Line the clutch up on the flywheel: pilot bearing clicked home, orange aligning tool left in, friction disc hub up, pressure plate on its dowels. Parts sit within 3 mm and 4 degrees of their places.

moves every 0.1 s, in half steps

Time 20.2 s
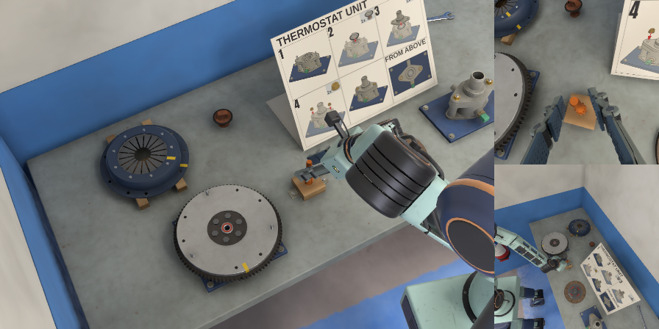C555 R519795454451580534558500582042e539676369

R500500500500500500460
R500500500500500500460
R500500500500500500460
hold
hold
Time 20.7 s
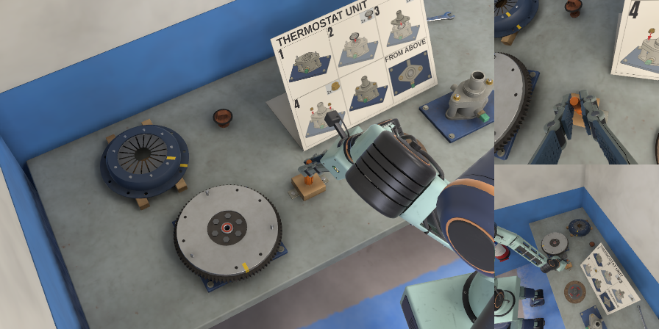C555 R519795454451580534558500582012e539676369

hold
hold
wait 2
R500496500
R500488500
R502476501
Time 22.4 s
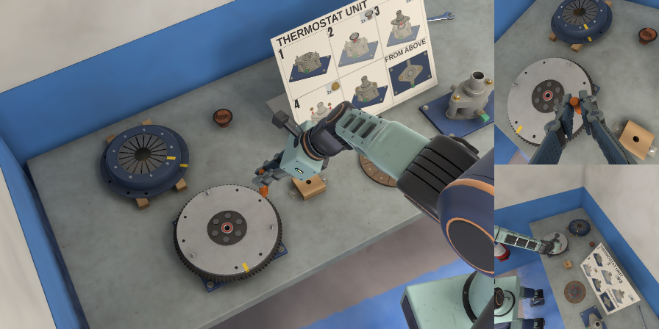C555 R491776434443581515524500597012e552665358

R418504438500468500500e473520493
R431512448500474500500e471522496
R447520462499480502500e471524501
R465520474499486502500e475520502
R483516488499492502500
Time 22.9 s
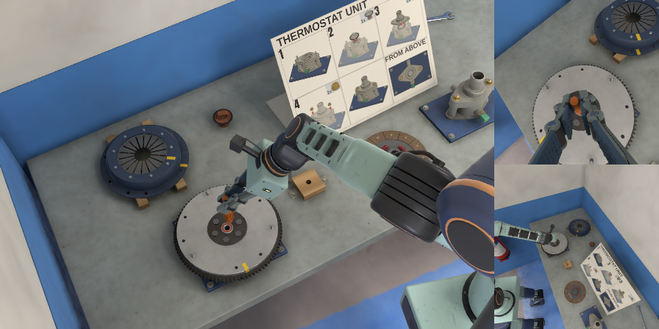C555 R473780422441581501501500600012e545671357

R493514495
R500510500
hold
hold
R500500500
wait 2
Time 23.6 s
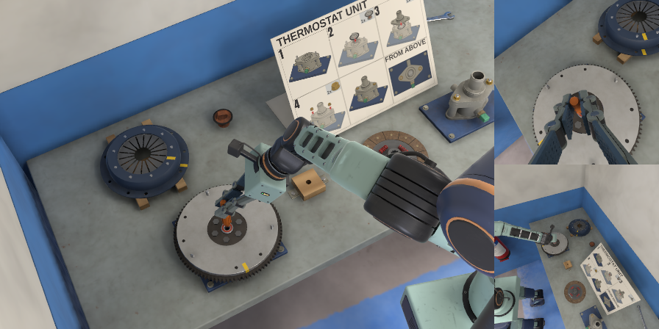C555 R473782421441580500500500600012e543672357

R500502500
R498506499
R498508499
R498506499
R500504500
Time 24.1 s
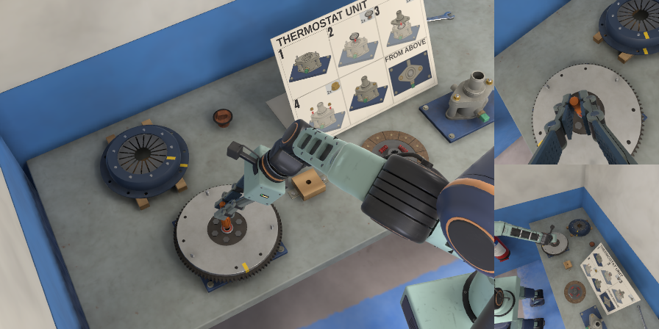C555 R472783421441580500500500600012e542673358

R500506500
R500508500
R500510500
R500510500
R500510500
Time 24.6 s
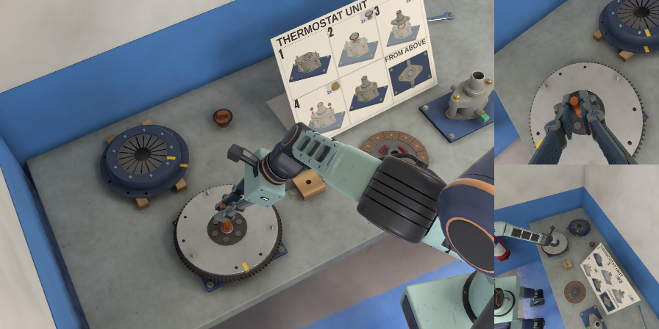C555 R472786421441580500500500600012e541674358

R500510500
R500510500
R500512500
R500512500
R500510500
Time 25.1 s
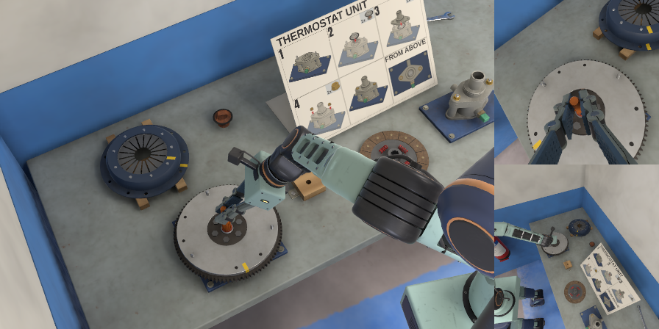C555 R472788421440580500500500600012e540675359

R500500500
hold
hold
hold
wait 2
R500500500500500500522
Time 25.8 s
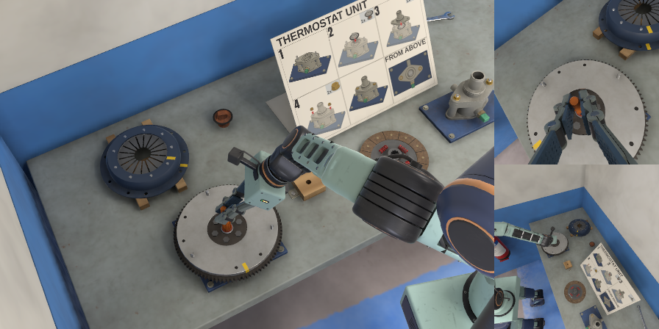C555 R472788421441580500500500600012e540675359

hold
hold
hold
hold
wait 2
R504496500
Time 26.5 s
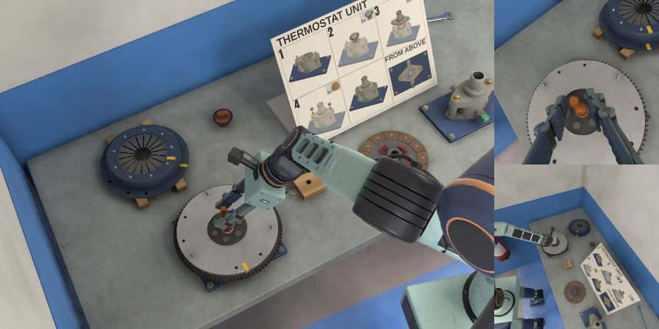C555 R472788421441580500500500600034e540675359

R509490499
R519478502
R530468502
R545462506500504500500
R559466515500510500520e546464498
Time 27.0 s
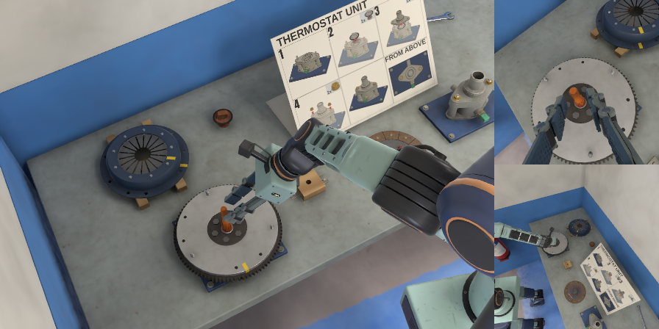C555 R479781421440580501501500600034e547669359

R576476526499514497500e545468502
R587488535499518497500e542472509
R598502546500524500500e535476515
R605514554500528500500e524484519
R608520557501530498500e517490522
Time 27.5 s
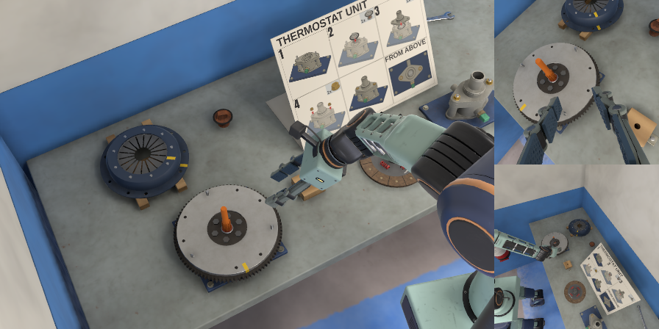C555 R504779432442580513521500598054e558661361

R607520555499530497500e509494524
R609518556499532497500e504498526
R610520558501532498500e496504531
R609520556501532498500e489508536
R609520556501530498500e486512544
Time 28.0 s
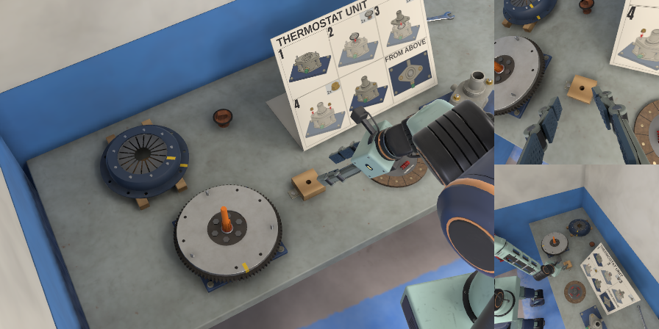C555 R534784446448581529549500587054e558661370

R609520556501530498500e482518551
R611520556501532498500e484522558
R609518556499532497500e486524564
R602518552499528497500e489526567
R589516547501526498500e494524560
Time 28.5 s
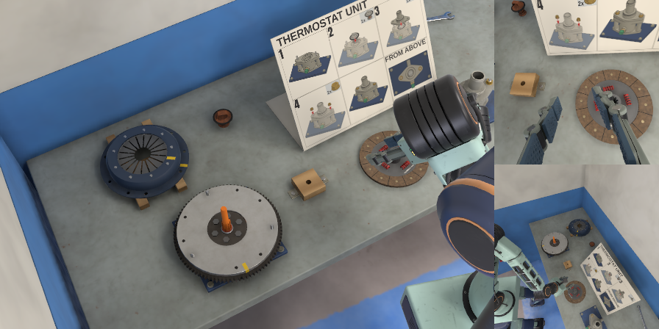C555 R564789461459581542572500570054e555667387

R571512537500520500500e498520549
R551508524501514498500e498516534
R530506515501510498500
R514502508
hold
